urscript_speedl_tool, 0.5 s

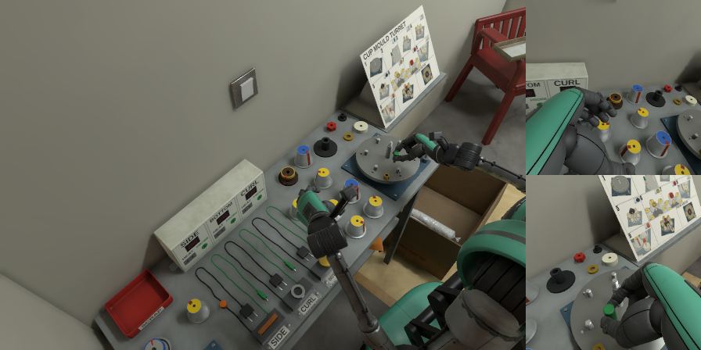R 338 877 749, -69 71 13, 18 -1 98, 3, tips 15 34 124, 16 59 125, 7 45 63, -10 43 56, -22 42 51. L 92 767 516, 49 71 51, 72 1 -70, 66, tips 15 -7 125, 21 -88 126, 4 -88 125, -12 -88 122, -27 -90 109. Base. Camera 1000, -8 78 62, 100 10 0

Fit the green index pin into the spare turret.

speedl(in_tool([-0.002, -0.054, 0.049, 0.21, 0.01, -0.21]), a=5) # right
rq_move(255) # right
set_thumb([0.000, 0.000, 0.000]) # right
set_index([0.000, 0.000, 0.000]) # right
set_middle([0.000, 0.000, 0.000]) # right
set_ring([0.000, 0.000, 0.000]) # right
set_little([0.000, 0.000, 0.000]) # right
speedl(in_tool([0.000, 0.000, 0.000, 0.00, 0.00, 0.00]), a=5) # left
rq_move(80) # left
set_thumb([0.000, 0.000, 0.000]) # left
set_index([0.000, 0.000, 0.000]) # left
set_middle([0.000, 0.000, 0.000]) # left
set_ring([0.000, 0.000, 0.000]) # left
set_little([0.000, 0.000, 0.000]) # left
set_base([0.000, 0.000, 0.000])
